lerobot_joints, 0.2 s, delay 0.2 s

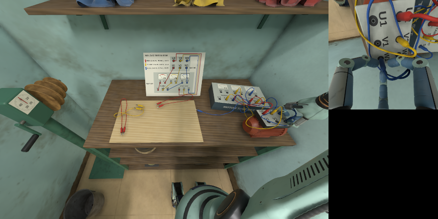R joints 52 15 101 12 48 -21, 325 -398 1073, 17 -13 -98, 77 -60 21, 22, tips 0 -19 133, 17 9 133, -16 10 132. Torso joints 279. Base. Camera 46 210 1521, 60 -1 -80, -1 -100 0
{"j1.pos": 52.5, "j2.pos": 14.8, "j3.pos": 101.5, "j4.pos": 11.8, "j5.pos": 47.5, "j6.pos": -20.9, "grip.pos": 15, "thumb_x.pos": 0.0, "thumb_y.pos": -18.8, "thumb_z.pos": 132.7, "index_x.pos": 16.7, "index_y.pos": 9.4, "index_z.pos": 133.2, "middle_x.pos": -15.9, "middle_y.pos": 9.6, "middle_z.pos": 132.5, "t1.pos": 279.0, "forward.pos": 0.0, "left.pos": 0.0, "turn_left.pos": 0.0}

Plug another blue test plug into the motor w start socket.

{"j1.pos": 52.4, "j2.pos": 14.8, "j3.pos": 101.5, "j4.pos": 11.9, "j5.pos": 47.4, "j6.pos": -20.9, "grip.pos": 5, "thumb_x.pos": 0.0, "thumb_y.pos": -11.1, "thumb_z.pos": 132.7, "index_x.pos": 9.4, "index_y.pos": 5.4, "index_z.pos": 132.6, "middle_x.pos": -9.5, "middle_y.pos": 5.7, "middle_z.pos": 132.6, "t1.pos": 279.0, "forward.pos": 0.2, "left.pos": -0.1, "turn_left.pos": 0.0}
